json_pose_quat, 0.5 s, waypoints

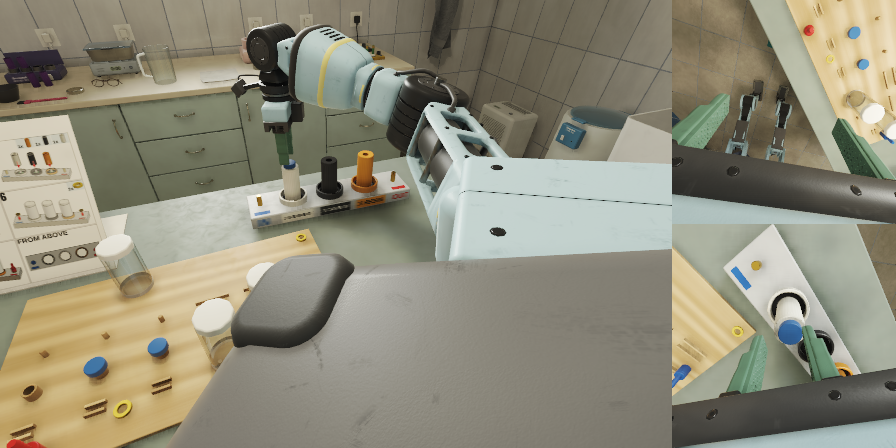R 454 -655 158, -2 1 -100, 28 -96 -1, 38. L 431 -34 318, 0 0 -100, 0 -100 0, 110. Base. Head -70 40. Camera 129 -80 502, 26 -72 -64, -94 -34 0
{"right": {"position": [0.454, -0.655, 0.158], "rotation": [0.004, -0.990, -0.142, 0.009], "gripper": 0.038}, "left": {"position": [0.431, -0.034, 0.318], "rotation": [0.001, -1.000, 0.000, 0.000], "gripper": 0.110}, "base": [0.000, 0.000, 0.000], "head": [-1.221, 0.695]}

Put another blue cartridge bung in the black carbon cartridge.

{"right": {"position": [0.484, -0.503, 0.169], "rotation": [0.002, -0.990, -0.143, 0.009], "gripper": 0.042}, "head": [-1.220, 0.696]}
